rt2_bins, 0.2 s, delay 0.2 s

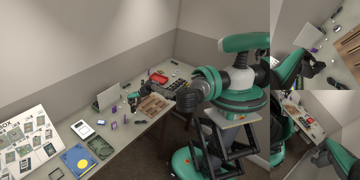R 211 -330 322, 1 0 -100, 71 71 0, 3, tips 15 34 124, 16 60 125, 6 43 74, -10 40 66, -22 39 60. L 223 578 102, -17 20 -96, -77 -63 1, 6, tips 15 -32 124, 16 -62 125, 6 -45 62, -10 -42 56, -22 -42 51. Base. Camera -658 815 964, 76 -21 -62, -27 -96 0

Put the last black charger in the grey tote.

0 128 128 128 128 128 128 247 128 128 128 128 128 128 128 128 128 128 128 128 128 128 128 150 100 138 128 127 84 255 128 128 128 128 128 128 128 128 128 128 128 128 128 128 128 128 128 128
